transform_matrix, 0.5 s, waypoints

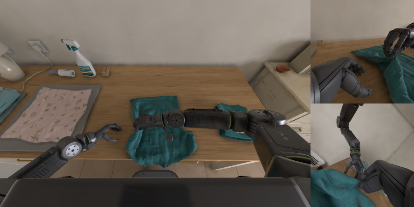R 340 88 890, 0 57 -82, 0 82 57, 0, tips 11 33 105, 19 41 105, 3 42 106, -11 38 102, -23 40 92. L 327 190 846, -2 -67 -74, -100 9 -5, 40, tips 13 -13 105, 17 -65 105, 3 -66 105, -10 -66 102, -23 -68 91. Base. Head 0 54. Camera 125 1 1403, 58 0 -81, 0 -100 0
right matrix: -1.000 0.003 0.003 0.340 0.004 0.823 0.568 0.088 0.000 0.568 -0.823 0.890; gripper: 0.000; thumb: 0.011 0.033 0.105; index: 0.019 0.041 0.105; middle: 0.003 0.042 0.106; ring: -0.011 0.038 0.102; little: -0.023 0.040 0.092
left matrix: -0.096 -0.995 -0.025 0.327 -0.738 0.088 -0.669 0.190 0.668 -0.046 -0.743 0.846; gripper: 0.040; thumb: 0.013 -0.013 0.105; index: 0.017 -0.065 0.105; middle: 0.003 -0.066 0.105; ring: -0.010 -0.066 0.102; little: -0.023 -0.068 0.091
base: 0.000 0.000 0.000
head: -0.001 0.950

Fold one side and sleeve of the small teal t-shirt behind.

right matrix: -1.000 0.003 0.002 0.340 0.004 0.823 0.569 0.088 0.000 0.569 -0.823 0.890; gripper: 0.001; thumb: 0.018 0.070 0.083; index: 0.014 0.020 0.093; middle: 0.004 0.030 0.099; little: -0.024 0.041 0.092
left matrix: -0.004 -1.000 -0.002 0.327 -0.718 0.004 -0.696 0.138 0.696 -0.001 -0.718 0.832; ring: -0.011 -0.066 0.102
